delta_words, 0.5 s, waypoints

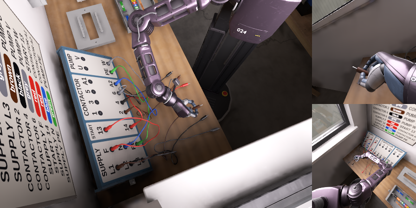R 209 841 289, 82 51 26, 29 2 -96, 1, tips 15 30 90, 15 50 91, 5 38 52, -8 36 46, -18 36 42. Base. Camera 958, 4 94 34, 100 -4 0

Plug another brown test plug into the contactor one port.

R left 51 up 44 near 13 tipaway 18 cw 17 tipright 24 close 1t501511493i502488493m500500500r500500500l500500501
